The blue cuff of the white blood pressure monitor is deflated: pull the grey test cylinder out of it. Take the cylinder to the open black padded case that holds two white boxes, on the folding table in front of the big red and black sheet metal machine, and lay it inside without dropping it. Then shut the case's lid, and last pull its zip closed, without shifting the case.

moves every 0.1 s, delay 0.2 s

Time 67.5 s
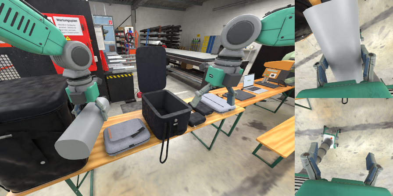C529 R557552334500600500600500507116e624492280 L449565331500600500600500507079e418465262

B551446517
B552445517
B552445517
B551445517
B551446516
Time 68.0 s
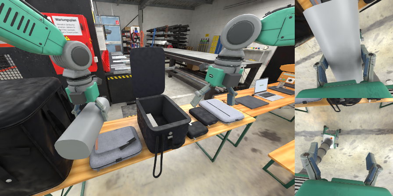C529 R557552334500600500600500507116e623492280 L449565331500600500600500507079e418465262

B551446516
B550447516
B549448516
B548449516
B547450515
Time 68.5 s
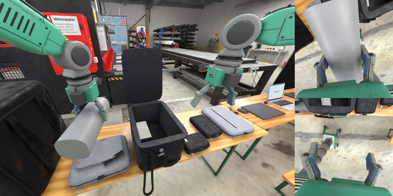C529 R557552334500600500600500507116e623492280 L449565331500600500600500507079e418465261

B546451515
B544453515
B542455514
B541456513
B539458513
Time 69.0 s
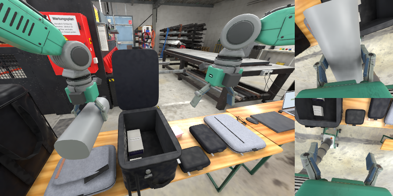C529 R557552334500600500600500507116e623492280 L449565330500600500600500507079e417465262

B537460512
B535463511
B533465511
B530468510
B528470509
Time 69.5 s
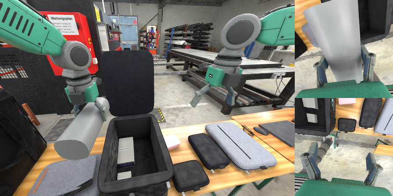C529 R556552334500600500600500507116e623492281 L449565330500600500600500507079e418465262

B525473508
B522476507
B520479506
B518481506
B514485505
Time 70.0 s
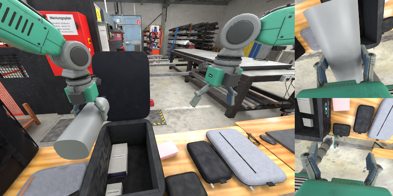C529 R556552333500600500600500507116e623492282 L449565330500600500600500507079e418465262

B511488504
B508491503
B505494502
B503497501
hold
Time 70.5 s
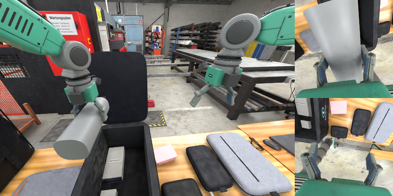C529 R556552333500600500600500507116e624492283 L449565330500600500600500507079e419465263

hold
hold
hold
hold
L515513501
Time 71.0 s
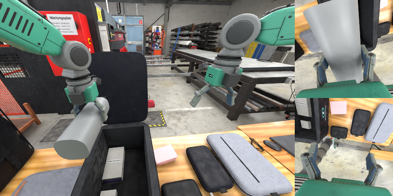C529 R556552334500600500600500507116e625492284 L449565330500600500600500507079e420465264

L529529502500499500500
L534536503
L535535503500499500500
L534535502500498499500
L532536502
